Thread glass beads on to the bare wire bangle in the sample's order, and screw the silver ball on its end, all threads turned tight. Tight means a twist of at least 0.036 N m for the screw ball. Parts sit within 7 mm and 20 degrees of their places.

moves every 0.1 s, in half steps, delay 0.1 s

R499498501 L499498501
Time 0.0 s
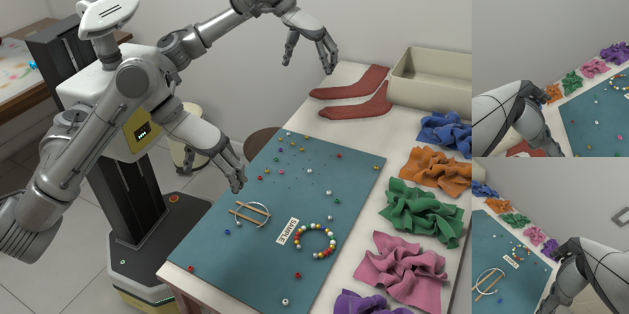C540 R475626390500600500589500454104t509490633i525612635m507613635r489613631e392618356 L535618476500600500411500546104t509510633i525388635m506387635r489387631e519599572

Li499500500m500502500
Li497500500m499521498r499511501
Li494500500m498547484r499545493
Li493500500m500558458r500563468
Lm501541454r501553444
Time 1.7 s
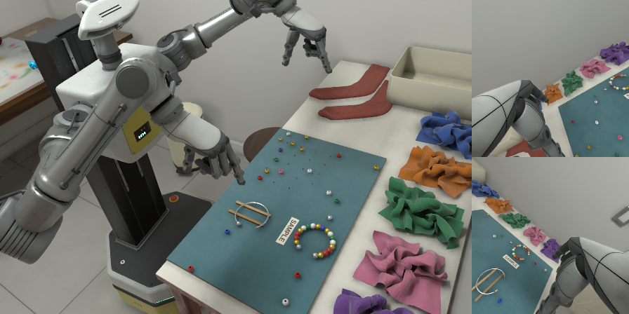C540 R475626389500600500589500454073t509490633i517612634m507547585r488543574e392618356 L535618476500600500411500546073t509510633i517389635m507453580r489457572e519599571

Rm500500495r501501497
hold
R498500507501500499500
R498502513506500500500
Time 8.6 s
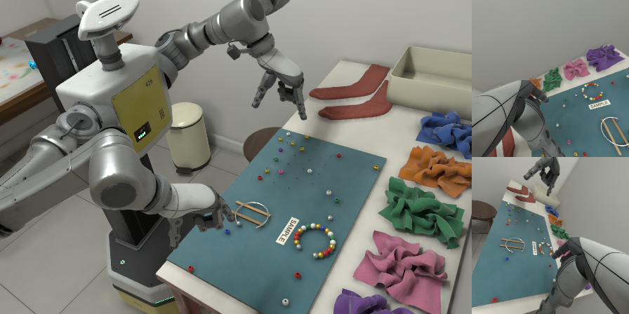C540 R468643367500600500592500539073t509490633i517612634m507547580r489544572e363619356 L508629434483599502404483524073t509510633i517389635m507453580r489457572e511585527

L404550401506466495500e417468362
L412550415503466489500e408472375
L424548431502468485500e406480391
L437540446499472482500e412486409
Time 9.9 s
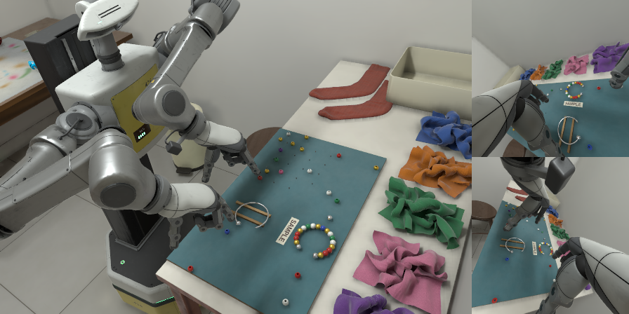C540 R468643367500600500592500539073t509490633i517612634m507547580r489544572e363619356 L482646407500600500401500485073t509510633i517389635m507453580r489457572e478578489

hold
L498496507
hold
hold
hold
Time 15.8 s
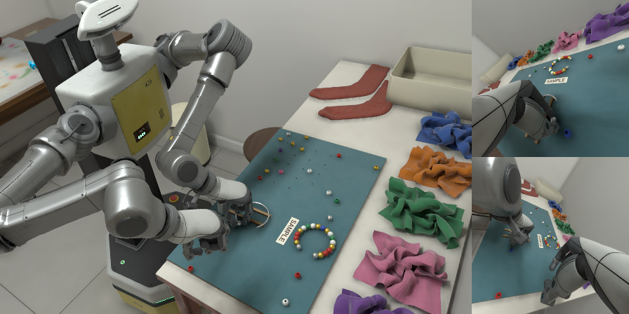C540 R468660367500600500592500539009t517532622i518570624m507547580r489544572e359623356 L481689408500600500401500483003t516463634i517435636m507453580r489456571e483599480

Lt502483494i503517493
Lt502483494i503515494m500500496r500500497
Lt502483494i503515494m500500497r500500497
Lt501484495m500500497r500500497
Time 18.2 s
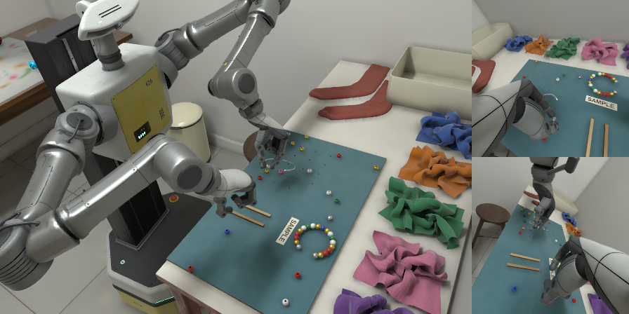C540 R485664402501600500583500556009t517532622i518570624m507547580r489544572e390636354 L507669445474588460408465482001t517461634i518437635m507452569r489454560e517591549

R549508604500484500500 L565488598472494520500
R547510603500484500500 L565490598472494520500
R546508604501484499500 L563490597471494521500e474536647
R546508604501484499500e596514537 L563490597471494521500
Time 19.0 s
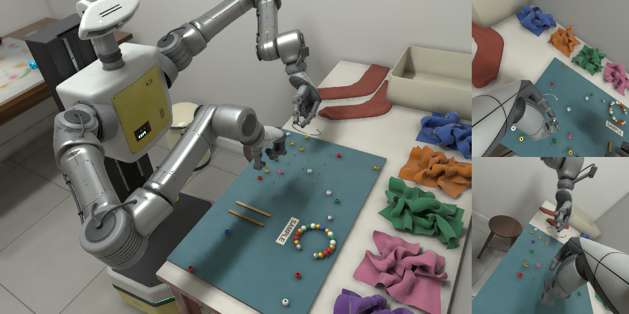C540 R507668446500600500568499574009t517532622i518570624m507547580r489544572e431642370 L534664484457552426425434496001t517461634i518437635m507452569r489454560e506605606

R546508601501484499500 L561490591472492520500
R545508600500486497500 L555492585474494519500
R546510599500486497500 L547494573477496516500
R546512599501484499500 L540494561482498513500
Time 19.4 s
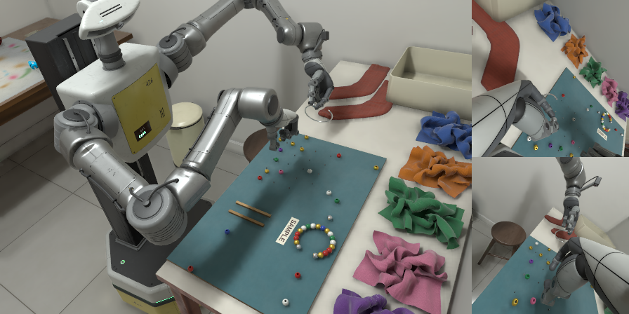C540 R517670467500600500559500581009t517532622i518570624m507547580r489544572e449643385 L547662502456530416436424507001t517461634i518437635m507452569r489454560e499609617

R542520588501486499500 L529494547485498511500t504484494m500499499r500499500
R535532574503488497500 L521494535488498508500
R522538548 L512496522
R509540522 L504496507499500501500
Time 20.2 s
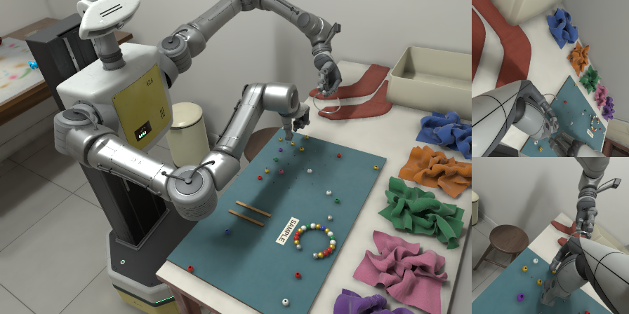C540 R527681486501600501550499586009t517532622i518570624m507547580r489544572e458649399 L554660512455517412441420514001t517461634i518437635m507451568r489453560e497611620

R499498499 Lt505484494
Lt505484495
Lt505484495
R496498496 L496498496t505484495
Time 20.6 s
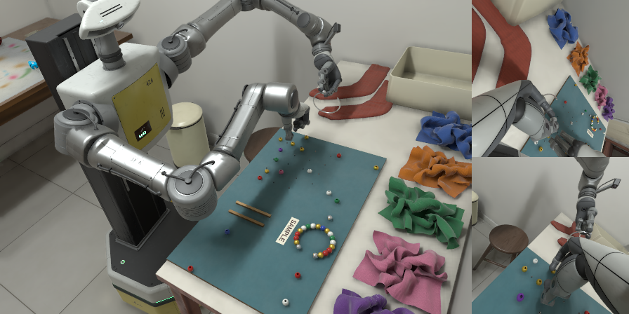C540 R527681486501600501550498586009t517532622i518570624m507547580r489544572e458649399 L554660512455517412442420514001t517461634i518437635m507451568r489453560e497611620

R497498494 Lt505484494
Lt505484494
Lt505484494
Lt505484494
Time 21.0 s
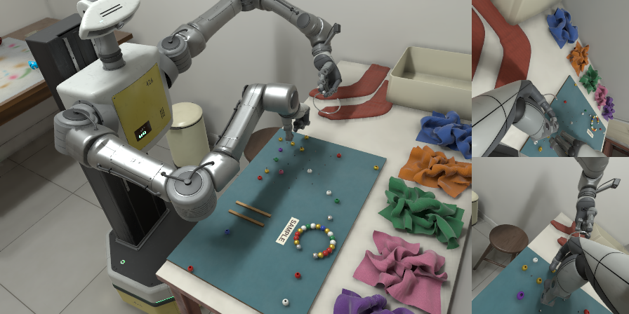C540 R527681486501600501550498586009t517532622i518570624m507547580r489544572e458649398 L554661511455517412442420514001t517461634i518437635m507451568r489453560e497611619

R497500500 Lt505484495
R496516501 Lt505484495
R496534504 Lt505484495
R496540504 Lt506484494
R494536503 Lt506484494
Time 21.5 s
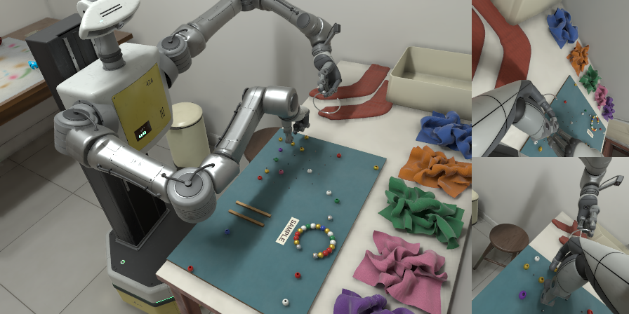C540 R527686486501600501550498586009t517532622i518570624m507547580r489544572e458653399 L554661511455517412441420514001t517461634i518437635m507451568r489453560e497611619

R496530501 L496496498t506484494
R497524500 Lt506484494
R499512499 Lt506484495
Lt506484495
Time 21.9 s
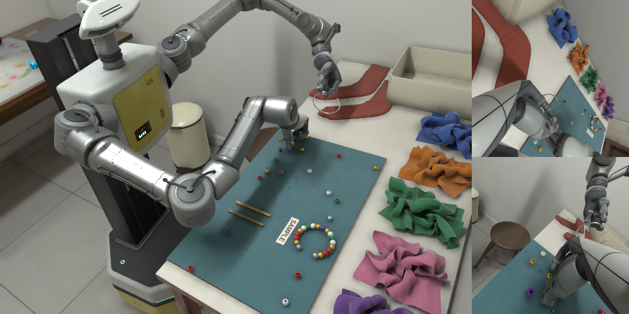C540 R526692487501600501550498586009t517532622i518569624m507547580r489544572e457656399 L554660511455517412441420514001t517461634i518437635m507451568r489453560e497611619

Lt506484495
Lt506484494
Rt500501500i500499500 Lt506484494i501516494
Rt501505500i501495500 Lt506484494
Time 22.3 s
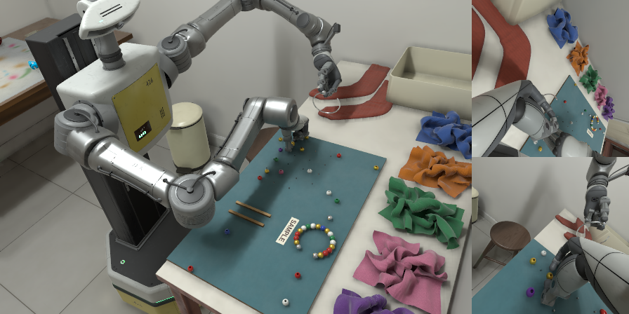C540 R526692487501600501550498586009t517532622i518569623m507547580r489544572e457656399 L554660511455517412441420514001t517461634i518437635m507451568r489453560e497611619

Lt506484494
Rt501505500i500495500 Lt506484495
Rt501505500i500495500 Lt506484495
Rt501505500 Lt506484495
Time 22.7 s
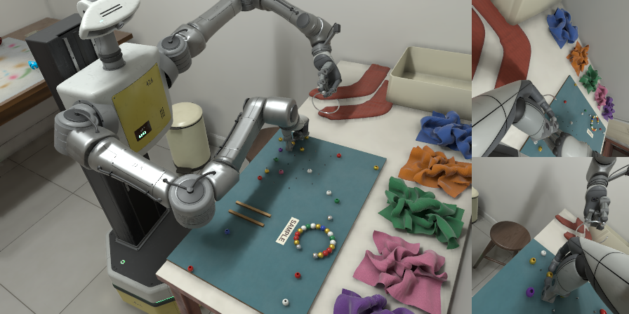C540 R527692487501600501550498586002t518538622i519565624m507547580r489544572e457656399 L554660511455517412441420514001t517461634i517437635m507451568r489453560e497611619

Rt500501499i500499499 Lt506484494
Rt500503499i501496498m500500498r500500498 Lt506484494
Rt500506497i501493496m500500496r500500497 Lt506484494
Rt500507498i501492497r500500497 Lt506484494
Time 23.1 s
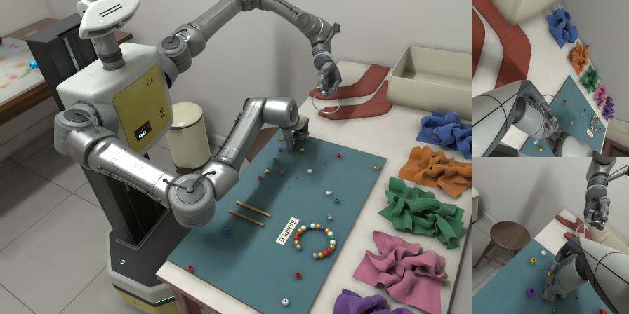C540 R527692487501600501550498586000t518539622i519564623m507547579r489544571e457656399 L554660511455517412442420514001t517461634i517437635m507451568r489453560e497611619

Rt500507497m500500497r500500497 Lt506484495
R497492500t500507498m500500497r500500497 Lt506484495
R497484500t500507498m500500497r500500497 Lt506484495
R497472500t500507498m500500497r500500497 Lt506484494
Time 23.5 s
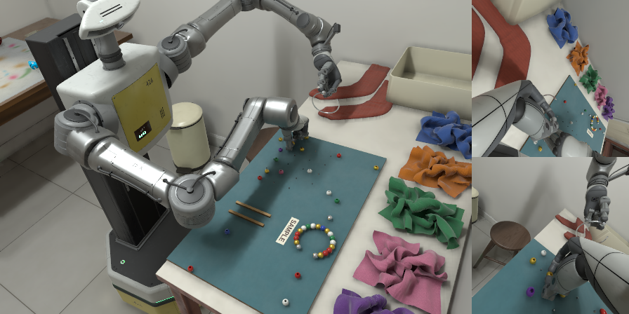C540 R526692487501600501550498586000t518540622i519563623m507547575r489544567e457655399 L554660511455517412442420514001t517461634i517437635m507451568r489453560e497611619

R499462501t500507498i501493497m500500497r500501497e508474503 Lt506484494
R504448502502504496500e508466500 Lt506484494e505496493
R514438504502510490500t500507497m500500497r500501497 Lt506484494
R525440507501516483500 Lt506484494
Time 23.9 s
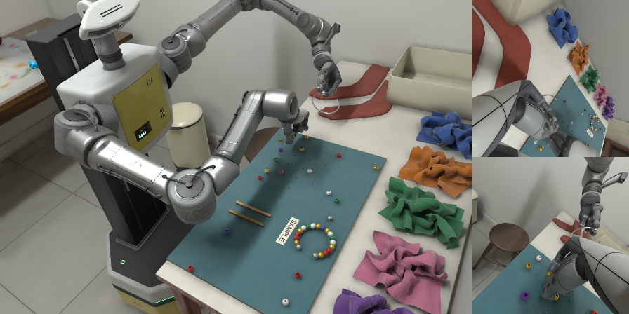C540 R528683487503600502552497585000t518540622i519563623m507547571r489545563e458649398 L554660511455517412442420514001t517461634i517437635m507451568r489453560e497611619

R533450510501522477500 Lt506484495
R539460510501524475500t500507498m500501498r500501498 Lt506484495
R539466510503524473500 Lt506484495
R540468512503524473500 Lt506484494
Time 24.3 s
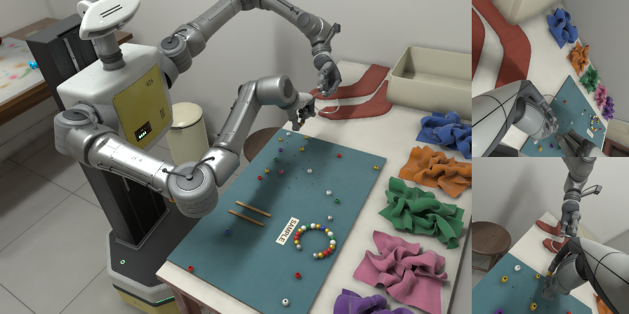C540 R536673489519598500563487576000t518540622i519563623m507547568r489546560e460648401 L554660511455517412442420514001t517461634i517437635m507451568r489453560e497611619

R539468513503526473500 Lt506484494
R539468513503526473500 Lt506484494
R539468513501524472500 Lt506484495
R546470523500524473500 Lt506484495
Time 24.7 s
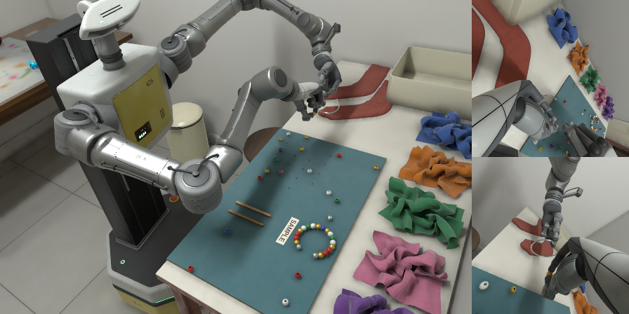C540 R546666491537593497573473563000t518540622i519563623m507548568r489546560e463651406 L554660511455517412441420514001t517461634i517437635m507451568r489453560e497610619

R551472535501524475500t500507497m500501500r500501500 Lt506484495
R549480548502516482500t500507497 Lt506484494
R543490550501508489500t500507497 Lt506484494
R532496544t500507498 Lt506484494
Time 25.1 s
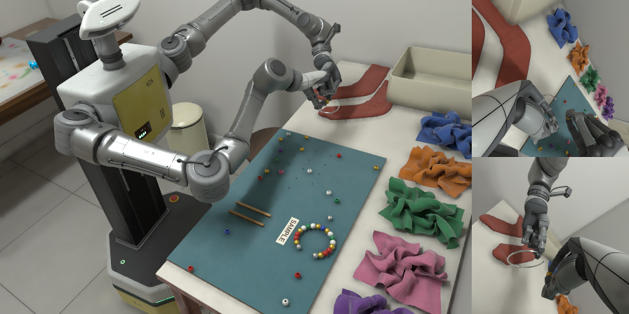C540 R557661499549587492576462553000t518540622i519563623m507549568r489547560e468652419 L554660511455517412442420514001t517461634i517437635m507451568r489453560e497610619

R520498534t500507498 Lt506485495
R509498519t500507498 Lt506485495
Rt500507497 Lt506485495
Rt500507497 Lt506484495
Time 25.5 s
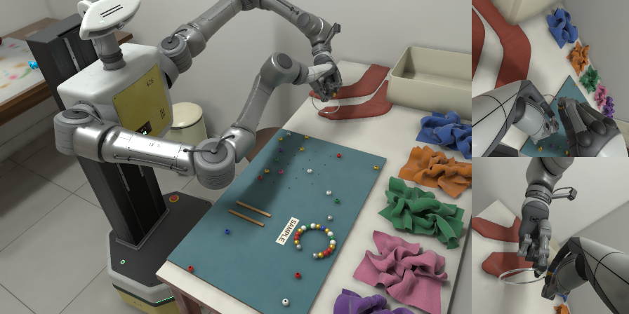C540 R561661505550586492576461553000t518540622i519563623m507549568r489547560e470651425 L554660511455517412441420514001t517461634i517437635m507451568r489453560e497610619

Rt500507497 Lt506484495
Rt500507498 Lt506484494
Rt500507498 Lt506484494
Rt500507498 Lt506484494
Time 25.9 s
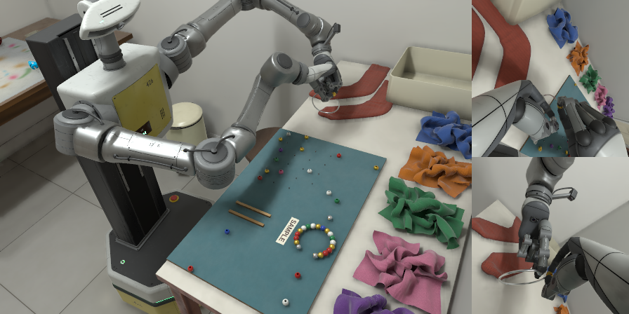C540 R561661505550586492576461553000t518540622i519563623m507549568r489547560e470651425 L554660511455517412441420514001t517461634i517437635m507451568r489453560e497610619

R496498501t500507497 Lt506485495
Rt500507497 Lt506485495
Rt500507497 Lt506485495
Rt500507498 Lt506485495
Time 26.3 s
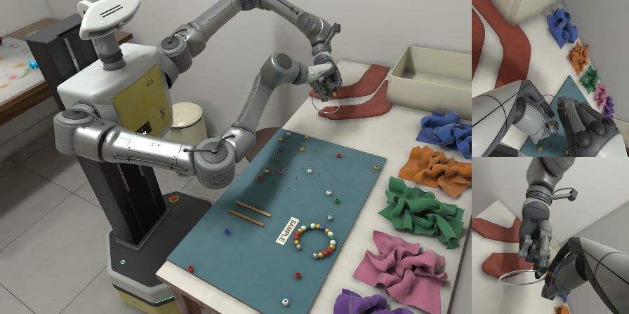C540 R561661505550586492576461553000t518540622i519563623m507549568r489547560e470652425 L554660511455517412441420514001t517461634i517437635m507451568r489453560e497610619

Rt500507498 Lt506485495
R500500497t499507498 Lt506485495
R503506497500500497500t500507497 Lt506485495
R506512497t500507497 Lt506485495
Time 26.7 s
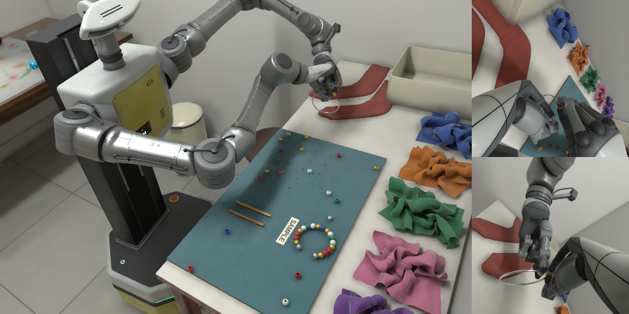C540 R561661505550586492576461553000t518540622i519563623m507549568r489547560e470652425 L554660511455517412441420514001t517461634i517437635m507451568r489453560e497610619

R506512497t499507497 Lt506485495
R506510497t499507498 Lt506485495
R503510497t499507498 Lt506485495
R503508497t499507498 Lt506485495
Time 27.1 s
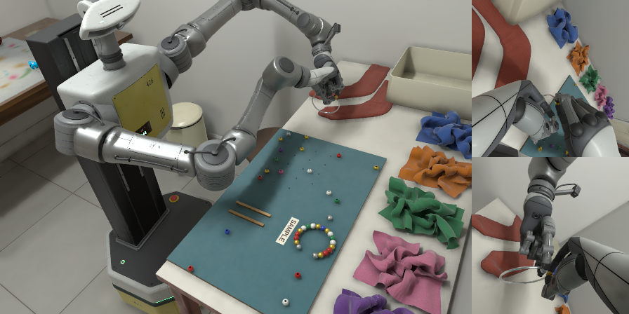C540 R563664505551586492575460553000t518540622i519563623m507549568r489547560e469654425 L554660511455517412441420514001t517461634i517437635m507451568r489453560e497610619

Rt499507497 Lt506485495
Rt499507497 Lt506485495
Rt499507497 Lt506485495
Rt499507498 Lt506485495
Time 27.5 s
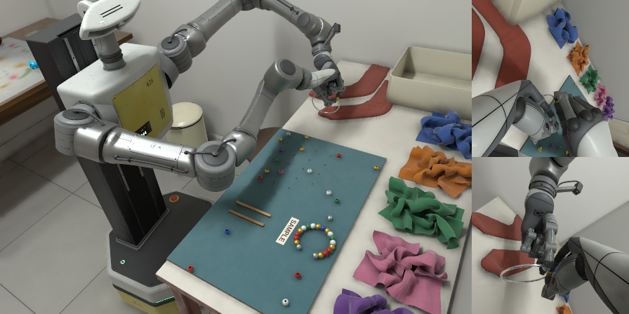C540 R564665505551586492575460553000t518540622i519563623m507549568r489547560e469654426 L554660511455517412441420514001t517461634i517437635m507451568r489453560e497610619

Rt500504499i501496499 Lt506485495
Rt500501500i500499500 Lt506485495
Rt500499500i500501500 Lt506485495
Lt506485495
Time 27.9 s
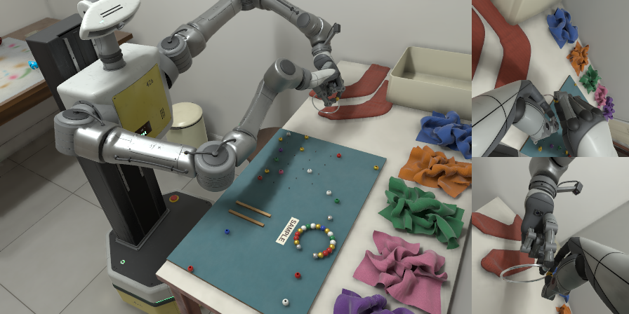C540 R564665505551586492575460553001t518539622i519564624m507549568r489547560e469654426 L554660511455517412441420514001t517461634i517437635m507451568r489453560e497610619

Rt500499499i500501499 Lt506485495
Rt500499499 Lt506485495i503516494
Rt499495500i499504500 Lt506485495
Rt499494500i499505500m500499505r500498505 Lt506485495
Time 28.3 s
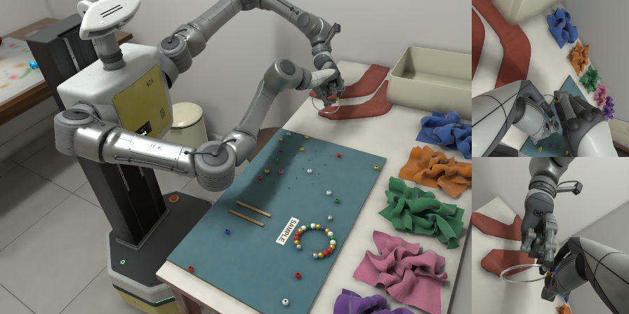C540 R564665505551586492575460553003t518538622i518566623m507549568r489547560e469654426 L554660511455517412441420514001t517461634i517437635m507451568r489453560e497610619

Ri499503500m500499506r500497507 Lt505485495
Ri500501500m500500506r500498508 Lt505485495
R493492498m500500506r500499506 Lt505485495
R485480498m500500506r500499504 Lt505485495
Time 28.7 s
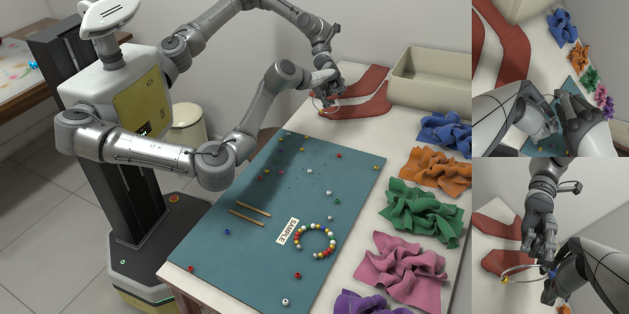C540 R564665505551586492575460553010t517532622i518570623m507548574r489544568e469654425 L554660511455517412442420514001t517461634i517437635m507451568r489453560e497610619

R474474486m500500502e497484479 Lt505485495
R464480463m500500502r500500501 Lt505485495
R462498434501500504500r500500501 Lt505485495
R469518412501496516500 Lt505485495
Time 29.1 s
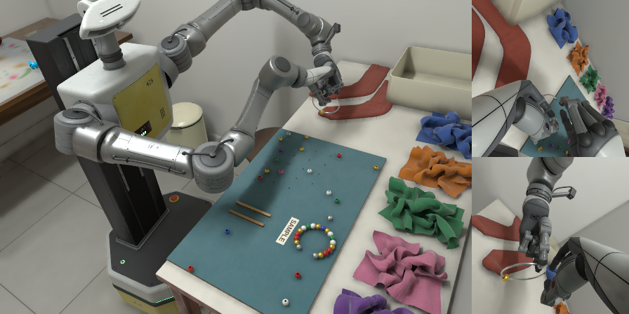C540 R558661500551586492575460553010t517532622i518570623m507548578r489543571e467653417 L554660511455517412441420514001t517461634i517437635m507451568r489453560e497610619

R485534409502492526500m500500501 Lt505485495
R501542418503490533500 Lt505485495
R515542430504490537500 Lt505485495
R519540437502488538500 Lt505485495
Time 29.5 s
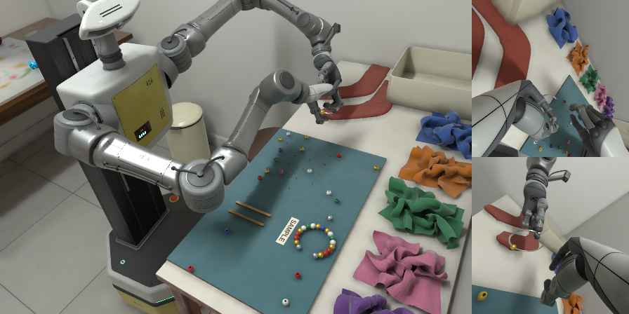C540 R556669482535594496578474556010t517532622i518570623m507547580r489543571e462651405 L554660511455517412441420514001t517461634i517437635m507451568r489453560e497610619

R517540441504488537500 Lt505485495
R514536447504490534500 Lt505485495
R512530454503492527500 Lt505485495
R509522468502494520500 Lt505485495
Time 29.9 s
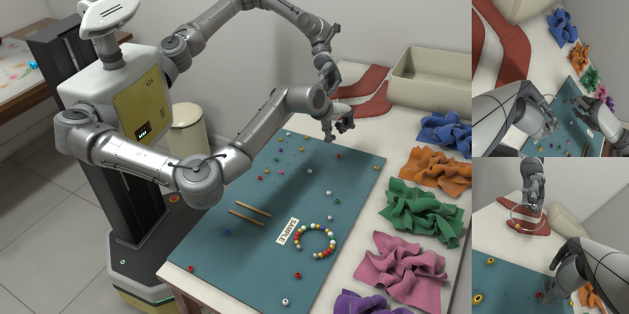C540 R559678471510600500578493562010t517532622i518570623m507547580r489543571e463646406 L554660511455517412441420514001t517461634i517437635m507451568r489453560e497610619

R505514479501496513500 Lt505485495
R501504489 Lt506485495
Lt506485495
R496498498500500500500 Lt506485495
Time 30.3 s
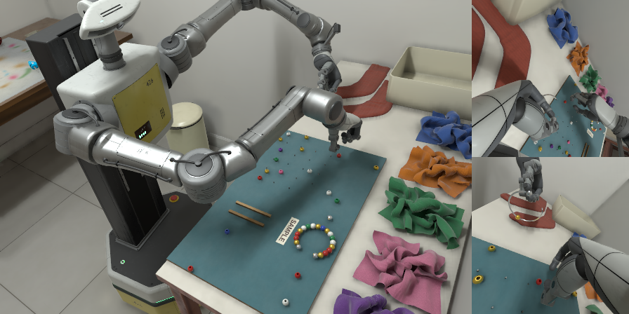C540 R560681467502600501577498564010t517532622i518570623m507547580r489543571e464645407 L554660511455517412441420514001t517461634i517437635m507451568r489453560e497610619

R497498500 Lt506485495
Lt506485495
R496506501 Lt506485495
R496524501 Lt506485495
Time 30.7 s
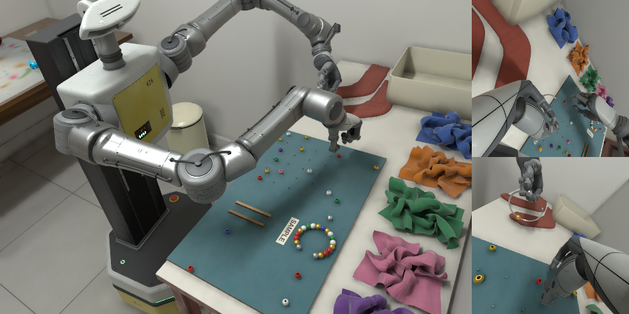C540 R560681467501600501577498564010t517532622i518570623m507547580r489543571e464645408 L554660511455517412441420514001t517461634i517437635m507451568r489453560e497610619

R496538501 Lt506485495
R497540503 Lt506485495
R497534503 Lt506485495
R496526501 Lt506485495
